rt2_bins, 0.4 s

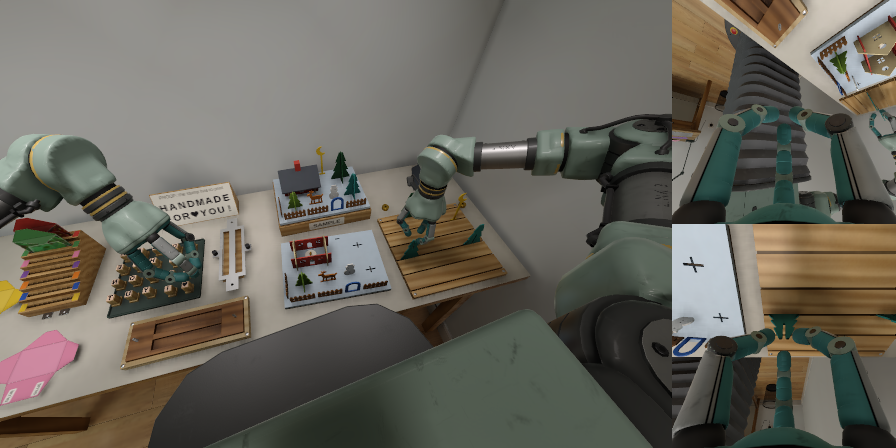R 398 -373 109, -9 1 -100, -58 -81 4, 24, tips 0 -20 146, 18 10 147, -17 10 147. L 398 158 244, -43 -36 -83, 86 -44 -25, 14, tips 0 15 147, 13 -7 146, -13 -7 147. Base. Head -20 52. Camera 97 -27 670, 58 -21 -79, -34 -94 0

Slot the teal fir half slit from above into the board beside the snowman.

0 125 129 99 128 128 128 232 128 132 128 123 125 128 132 126 128 128 128 128 128 128 128 229 128 128 128 128 128 128 128 128 128 128 128 128 128 128
